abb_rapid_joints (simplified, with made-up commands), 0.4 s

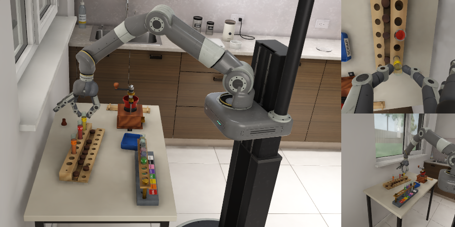R joints 30 55 -8 76 -4 54 -35, 621 -386 129, 7 -2 -100, 93 -35 7, 20, tips 0 -23 176, 30 125 157, 0 21 178, -30 123 158. Torso joints 872. Base. Camera 887 1380 1059, -33 -83 -45, -94 33 9
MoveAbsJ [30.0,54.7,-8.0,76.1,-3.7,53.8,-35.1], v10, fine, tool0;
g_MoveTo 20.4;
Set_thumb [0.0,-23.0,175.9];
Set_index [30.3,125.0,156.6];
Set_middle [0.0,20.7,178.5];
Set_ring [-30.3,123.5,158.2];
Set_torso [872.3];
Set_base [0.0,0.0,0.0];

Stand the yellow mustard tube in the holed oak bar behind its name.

MoveAbsJ [29.9,53.7,-8.1,76.3,-4.0,54.6,-35.3], v30, fine, tool0;
g_MoveTo 2.4;
Set_thumb [0.0,-12.3,171.7];
Set_index [30.3,113.7,165.2];
Set_middle [0.0,3.2,171.3];
Set_ring [-30.3,112.1,166.9];
Set_base [0.1,0.0,0.0];
